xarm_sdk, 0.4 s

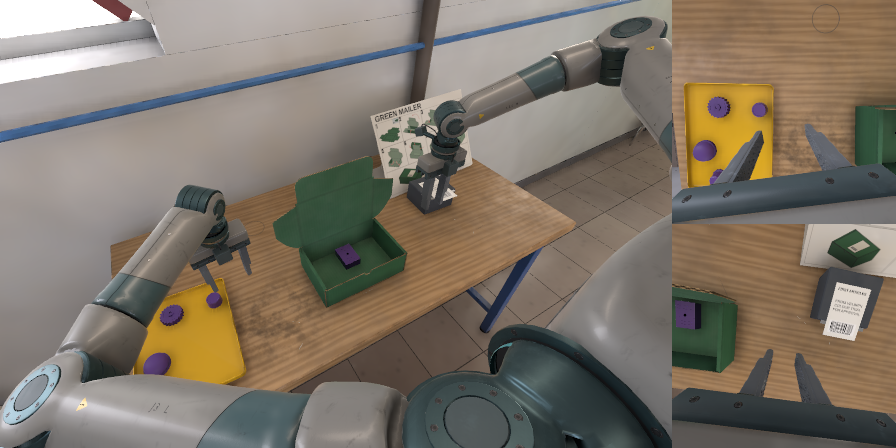R 592 -243 145, 0 0 -100, -1 -100 0, 40. L 641 354 124, 12 1 -99, 10 -100 0, 77. Base. Camera 91 336 762, 64 -33 -70, -48 -88 -3
right.set_servo_cartesian([592.2, -242.7, 145.3, 179.8, 0.0, -0.7])
right.set_gripper_position(268)
left.set_servo_cartesian([641.4, 354.2, 124.0, 179.9, -6.7, 5.5])
left.set_gripper_position(508)
base.move(0.0, 0.0, 0.0)

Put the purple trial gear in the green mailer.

right.set_servo_cartesian([592.1, -242.5, 145.4, 179.8, 0.0, -0.7])
left.set_servo_cartesian([683.6, 490.5, 107.3, 180.2, -6.9, 8.4])
base.move(0.0, -0.1, 0.0)
